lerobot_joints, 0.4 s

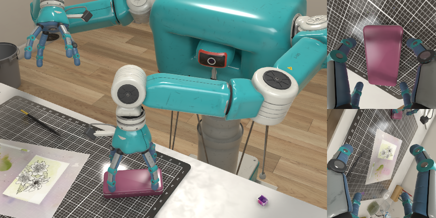R joints 55 65 0 123 85 -98 67, 472 -279 205, 54 37 -76, 84 -28 46, 124, tips 0 -69 124, 68 0 123, 0 68 123, -68 0 123. L joints 96 19 -61 61 -105 98 -40, 575 24 47, 11 4 -99, -16 -98 -6, 113, tips 0 63 124, 63 0 124, 0 -63 124, -63 0 124. Torso joints 250. Camera 1056 403 662, -69 -42 -59, -52 86 -1
{"right_j1.pos": 54.9, "right_j2.pos": 65.0, "right_j3.pos": -0.1, "right_j4.pos": 123.0, "right_j5.pos": 84.8, "right_j6.pos": -98.0, "right_j7.pos": 67.0, "right_grip.pos": 98, "right_thumb_x.pos": 0.0, "right_thumb_y.pos": -69.0, "right_thumb_z.pos": 123.6, "right_index_x.pos": 68.3, "right_index_y.pos": 0.0, "right_index_z.pos": 123.4, "right_middle_x.pos": 0.0, "right_middle_y.pos": 68.4, "right_middle_z.pos": 123.4, "right_ring_x.pos": -68.4, "right_ring_y.pos": 0.0, "right_ring_z.pos": 122.9, "left_j1.pos": 95.6, "left_j2.pos": 19.0, "left_j3.pos": -60.9, "left_j4.pos": 61.3, "left_j5.pos": -104.7, "left_j6.pos": 98.3, "left_j7.pos": -40.4, "left_grip.pos": 89, "left_thumb_x.pos": 0.0, "left_thumb_y.pos": 62.7, "left_thumb_z.pos": 123.6, "left_index_x.pos": 63.2, "left_index_y.pos": 0.0, "left_index_z.pos": 124.2, "left_middle_x.pos": 0.0, "left_middle_y.pos": -63.2, "left_middle_z.pos": 124.2, "left_ring_x.pos": -63.2, "left_ring_y.pos": 0.0, "left_ring_z.pos": 124.2, "t1.pos": 250.0}

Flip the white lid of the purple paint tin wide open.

{"right_j1.pos": 54.9, "right_j2.pos": 65.0, "right_j3.pos": -0.1, "right_j4.pos": 123.1, "right_j5.pos": 84.8, "right_j6.pos": -98.1, "right_j7.pos": 67.1, "right_grip.pos": 99, "right_thumb_x.pos": 0.0, "right_thumb_y.pos": -69.0, "right_thumb_z.pos": 123.6, "right_index_x.pos": 68.7, "right_index_y.pos": 0.0, "right_index_z.pos": 123.3, "right_middle_x.pos": 0.0, "right_middle_y.pos": 68.7, "right_middle_z.pos": 123.3, "right_ring_x.pos": -68.3, "right_ring_y.pos": 0.0, "right_ring_z.pos": 122.9, "left_j1.pos": 94.7, "left_j2.pos": 19.0, "left_j3.pos": -61.5, "left_j4.pos": 61.6, "left_j5.pos": -105.2, "left_j6.pos": 97.4, "left_j7.pos": -40.2, "left_grip.pos": 90, "left_thumb_x.pos": 0.0, "left_thumb_y.pos": 63.5, "left_thumb_z.pos": 123.2, "left_index_x.pos": 63.9, "left_index_y.pos": 0.0, "left_index_z.pos": 123.1, "left_middle_x.pos": 0.0, "left_middle_y.pos": -63.9, "left_middle_z.pos": 123.1, "left_ring_x.pos": -63.9, "left_ring_y.pos": 0.0, "left_ring_z.pos": 123.2, "t1.pos": 250.0}
